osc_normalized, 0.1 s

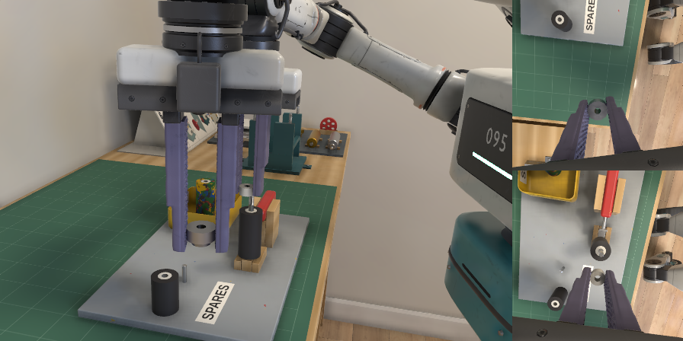R 445 -91 159, 0 0 -100, -97 23 0, 21. L 487 156 198, 0 0 -100, -100 -2 0, 26. Camera 450 551 393, -3 -95 -31, -100 1 4

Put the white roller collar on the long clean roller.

[-0.006, -0.019, 0.001, 0.000, 0.000, 0.000, 0.81, 0.000, 0.000, 0.000, 0.000, 0.000, 0.000, 0.75]
